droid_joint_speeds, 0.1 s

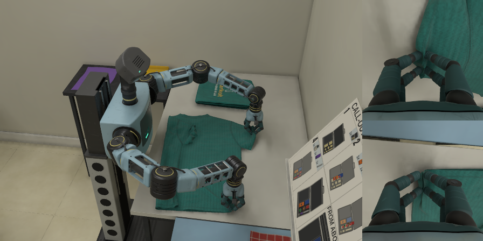R joints 103 46 -113 91 -81 76 37, 521 -241 29, 1 0 -100, -100 -8 -1, 3, tips 19 -10 129, 19 9 129, -19 8 129, -19 -8 128. L joints 99 31 -112 60 -75 79 -150, 604 253 36, 1 0 -100, -100 -8 -1, 0, tips 19 9 128, 19 -8 128, -19 -8 129, -19 8 128. Torso joints 592. Base. Camera 497 -1283 1270, -14 78 -61, 99 15 -3

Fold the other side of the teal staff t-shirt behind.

[0.09, 0.10, 0.01, 0.18, -0.07, -0.01, 0.09, 1.00, 0.000, 0.000, 0.000, 0.000, 0.000, 0.000, 0.000, 0.000, 0.000, 0.000, 0.000, 0.000, 0.24, 0.20, 0.03, 0.37, -0.06, 0.07, 0.21, 1.00, 0.000, 0.000, 0.000, 0.000, 0.000, 0.000, 0.000, 0.000, 0.000, 0.000, 0.000, 0.000, 0.000, 0.000, 0.000, 0.00]
